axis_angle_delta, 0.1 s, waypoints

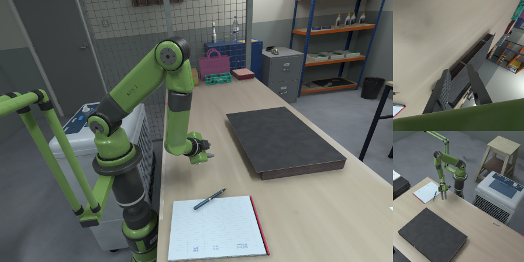R 340 58 108, 53 60 -60, -11 75 65, 36. Camera 254 -634 609, 5 86 -50, 99 -11 -9

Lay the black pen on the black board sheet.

position: -1.7 -4.7 -0.3; rotation: -0.88 -0.15 0.46 12.6
